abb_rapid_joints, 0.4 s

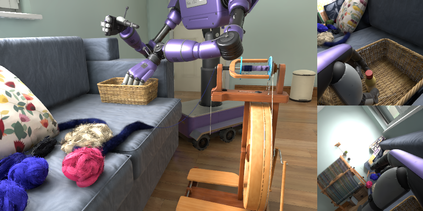R joints 42 21 -27 109 -106 45 -131, 767 33 959, -17 97 -19, 97 20 13, 168, tips 26 -18 216, 37 182 218, 7 183 219, -22 184 213, -49 181 180. L joints 54 36 -75 109 9 -72 115, 785 128 534, 23 -41 -88, -87 -49 0, 36, tips 26 -39 207, 27 -125 209, 11 -76 129, -17 -70 116, -37 -69 104. Torso joints 280. Camera 1267 1570 885, -41 -86 -29, -90 44 -4
T_ROB_R: MoveAbsJ [42.2,21.5,-27.2,108.6,-105.6,45.1,-130.9], vmax, fine, tool0;
T_ROB_R: g_MoveTo 168.0;
T_ROB_R: Set_thumb [26.2,-18.5,216.2];
T_ROB_R: Set_index [36.9,182.3,218.3];
T_ROB_R: Set_middle [7.0,183.1,219.3];
T_ROB_R: Set_ring [-21.9,183.8,212.8];
T_ROB_R: Set_little [-49.1,180.7,180.0];
T_ROB_L: MoveAbsJ [54.3,35.7,-75.0,109.2,8.7,-72.5,114.9], vmax, fine, tool0;
T_ROB_L: g_MoveTo 35.6;
T_ROB_L: Set_thumb [26.5,-38.8,207.2];
T_ROB_L: Set_index [26.6,-125.0,208.7];
T_ROB_L: Set_middle [10.7,-76.3,129.4];
T_ROB_L: Set_ring [-17.0,-70.2,115.9];
T_ROB_L: Set_little [-37.2,-68.7,104.1];
Set_torso [279.5];

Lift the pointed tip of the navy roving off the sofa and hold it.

T_ROB_R: MoveAbsJ [42.2,21.5,-27.2,108.6,-105.6,45.2,-130.8], vmax, fine, tool0;
T_ROB_R: Set_thumb [26.1,-18.5,216.2];
T_ROB_L: MoveAbsJ [57.8,37.4,-73.8,114.1,13.3,-76.8,113.7], vmax, fine, tool0;
T_ROB_L: g_MoveTo 35.9;
T_ROB_L: Set_thumb [26.5,-38.6,207.1];
T_ROB_L: Set_index [25.9,-125.2,207.8];
T_ROB_L: Set_middle [10.6,-76.5,129.7];
T_ROB_L: Set_ring [-17.0,-70.3,116.0];
T_ROB_L: Set_little [-36.8,-68.6,104.1];
